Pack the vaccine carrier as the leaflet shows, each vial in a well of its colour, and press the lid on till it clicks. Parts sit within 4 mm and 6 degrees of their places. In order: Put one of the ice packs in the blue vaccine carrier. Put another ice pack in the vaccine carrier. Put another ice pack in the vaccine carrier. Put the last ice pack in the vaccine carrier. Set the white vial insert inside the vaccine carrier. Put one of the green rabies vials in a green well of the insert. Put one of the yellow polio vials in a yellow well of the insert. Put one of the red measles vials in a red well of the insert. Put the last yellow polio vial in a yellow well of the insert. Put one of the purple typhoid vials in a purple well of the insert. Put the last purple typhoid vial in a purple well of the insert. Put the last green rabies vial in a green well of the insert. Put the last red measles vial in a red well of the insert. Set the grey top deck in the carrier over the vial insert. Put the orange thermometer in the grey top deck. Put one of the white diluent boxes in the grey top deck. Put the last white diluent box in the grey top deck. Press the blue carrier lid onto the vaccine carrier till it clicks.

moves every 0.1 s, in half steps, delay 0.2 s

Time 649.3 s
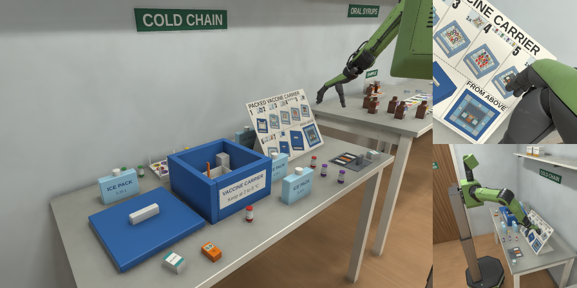C522 R629577550500600500431500572096t515488623i521606624m504606625r487607622e684469515

hold
Rm500498500
Ri498500500m500481499r500489501
Ri496500500m500456485r500458494
Ri495500500m502446462r502437467
Rm502461457r503452448
Ri498500500m502484471
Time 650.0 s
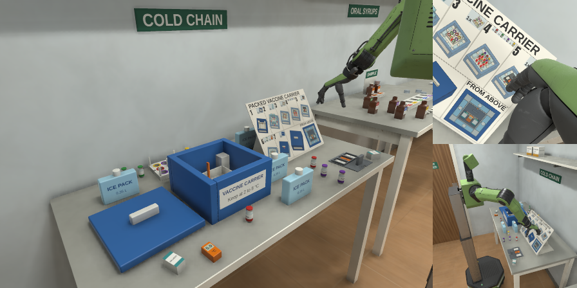C522 R629577550500600500431500572085t515488623i518605624m504570616r487574619e684469515

Rr501497481
Rm500499494r500499493
Rt500501500i500499500m500500495r500500495
R504504494497496499500t500509501i500491501r500501497
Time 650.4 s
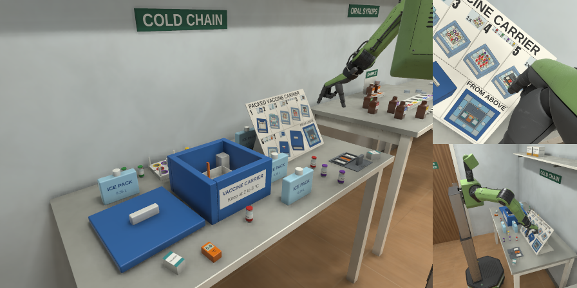C522 R629577550500600500431500572071t515488623i515605624m506543579r490540571e684469515

R509512485497488497500t500514501i500488501
R521524469492474497500t500515501i500485501
R534538450488458497500t500513500i500486500
R550548431484446503500t500513500i500487500
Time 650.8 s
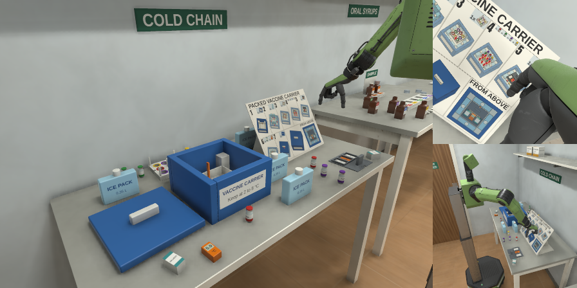C522 R630579548501600498427502568054t515499624i515594625m506543574r490540566e686471514

R562552418484440507500t500513500i500488500
R566548413484444514500m500500499r500500499
R566542413484452518500t500501500i500497500m500500501r500500499
R562534418483464521500t500502500i500499500m500500501r499500500
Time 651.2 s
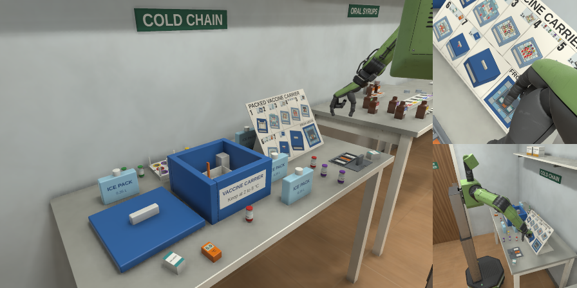C522 R641589532501599488406505535030t515515624i515577625m506543574r490540566e699481508

R560526423483474521500t500508499i500490499m500500499r500500499
R549518438486484517500t501519496i502480495m500500497r500500497
R536510458491492513500t500499500i500502500m500501500r500500501
R518504477494496507500m500500502r500500502
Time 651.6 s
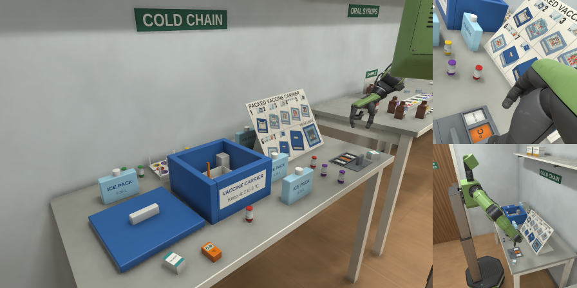C522 R653596516490597476401493512019t515522624i516569625m506543573r490540565e708490501

Rm500500502
R499500498
hold
hold
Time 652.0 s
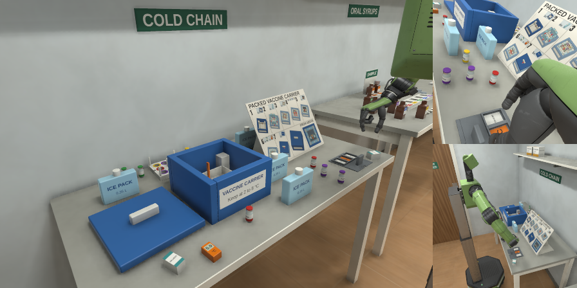C522 R656596511487595473401489510025t515519624i516574625m506543574r490540566e710491499

B500500503
B500500510
B500500521
B500500532
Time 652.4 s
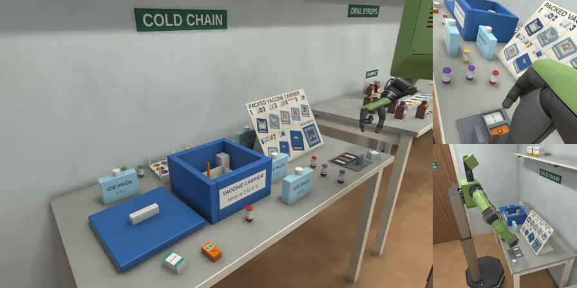C522 R656596511487595473401489509026t515518624i516575625m506543574r490540566e710491499

R496498500 B500500542
B500500551
B500500559
B500500566
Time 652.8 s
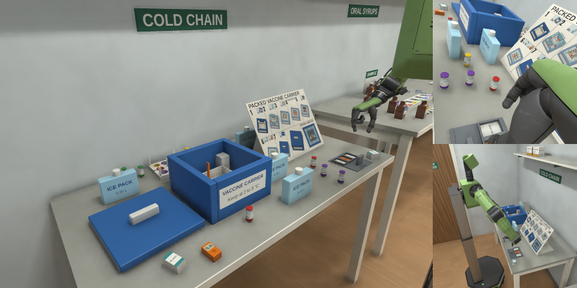C522 R644596513490595471401489499026t515518624i516575625m506543574r490540566e697491508

B500500572
B500500578
R497500499 B500500581
B500500583
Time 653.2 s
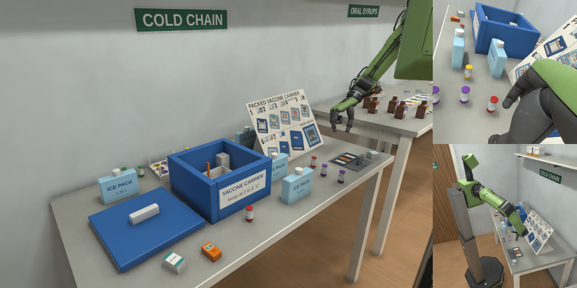C522 R621596513495595470403489480026t515518624i516575625m506543574r490540566e672491519

B500500584
B500500584
B500500581
B500500578
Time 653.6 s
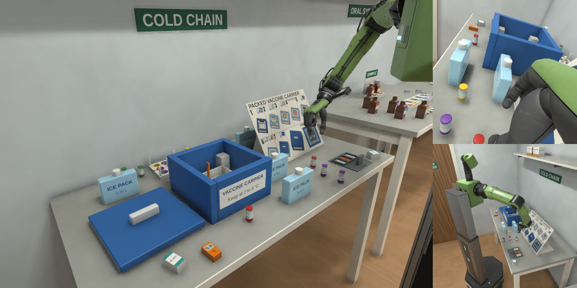C522 R593596507503595470410489457026t515518624i516575625m506543574r490540566e641491525

B500500574
B500500568
B500500560
B500500552
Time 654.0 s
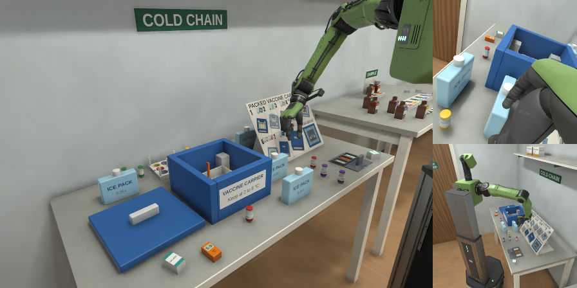C522 R569596495510595471422489438026t515518624i516575625m506543574r490540566e613491523

R503500501 B500500543
B500500533
B500500523
B500500512
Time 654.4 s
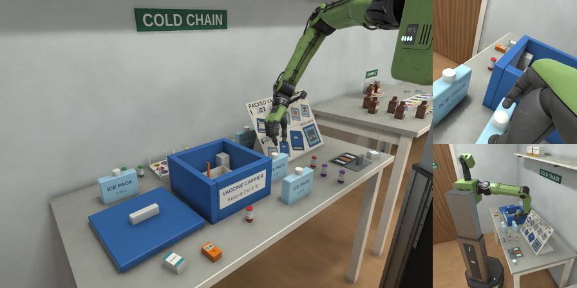C522 R557596486513595473431489429026t515518624i516575625m506543574r490540566e600491520

R501500502
hold
hold
hold
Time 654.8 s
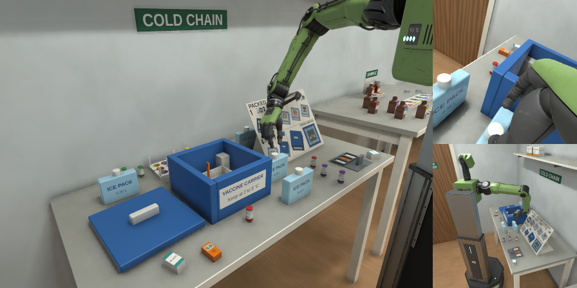C522 R553596483514595473434489426026t515518624i516575625m506543574r490540566e594491519

hold
R495504489507498501500
R489508481513496505500
R484510470523494507500
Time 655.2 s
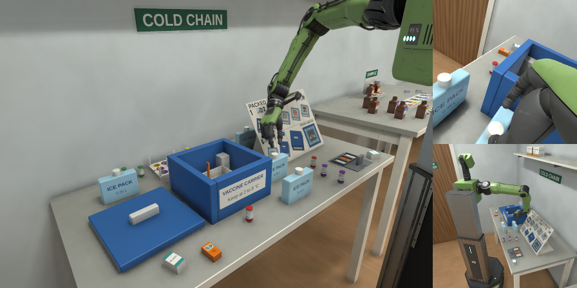C522 R553597483514595474434489426026t515518624i516575625m506543574r490540566e594491519

R482510464528496509500
R484510465531500510500
R490508474530506508500
R497506484529514507500
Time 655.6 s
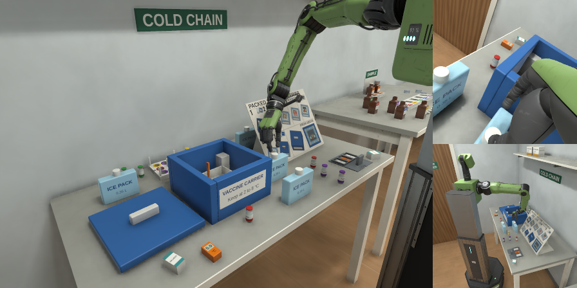C522 R550599477510599491437499423026t515518624i516575625m506543574r490540566e589488518

R503504492527522507500
R504502500526530508500
R506496508524538509500
R509492516525544511500
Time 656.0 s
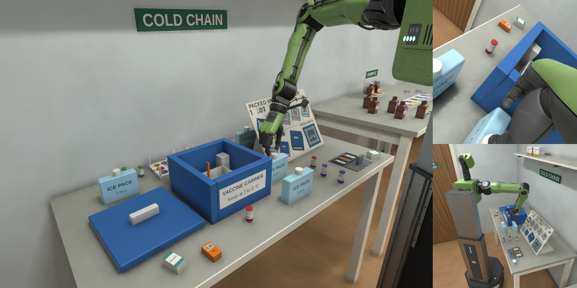C522 R549600475505599511428511432026t515518624i516575625m506543574r490540566e591489518

R511488519524544509500
R511488519519536507500
R507490515513524505500
R504494509508514503500
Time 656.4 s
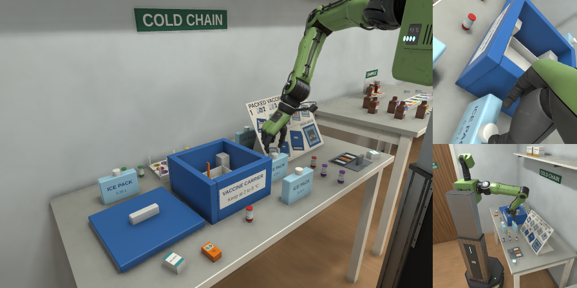C522 R551598479504597525410515458026t515518624i516575625m506543574r490540566e600495519

hold
R500500500
hold
R500502500500498500500
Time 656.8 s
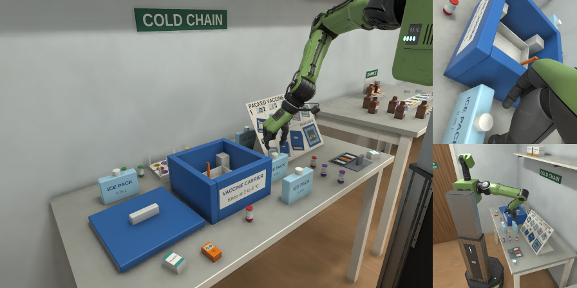C522 R552597480505595530407515467026t515518624i516575625m506543574r490540566e603497520

R500508500497494499500
R502516499492488497500
R503528501486482498500
R503532503479478498500
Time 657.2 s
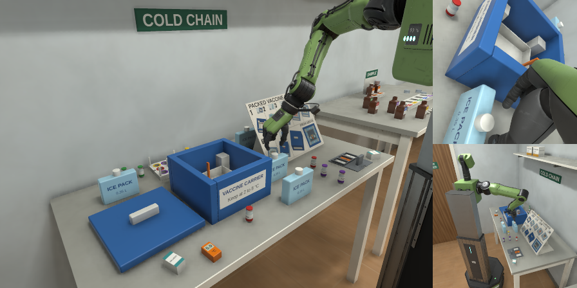C522 R552599480504596527408515463026t515518624i516575625m506543574r490540566e603496520

R504534505477478504500
R504530505479482512500t500505500i500497500
R503522503484490514500t500506500i500496500
R503514501492498510500i500496500
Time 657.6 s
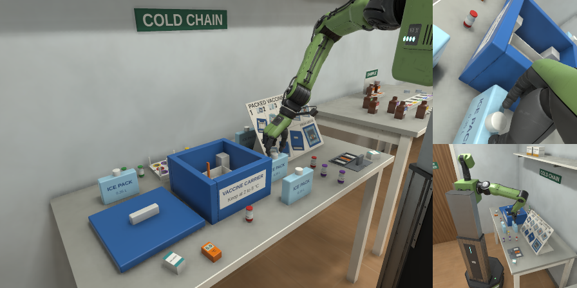C522 R552605481500599515414508449025t515519624i516575625m506543574r490540566e606498519

Rt500504500i500496500
R497504499499502503500t500504500i500496500
Rt500504500i500496500
R500500500500500500500t499504500i499496500
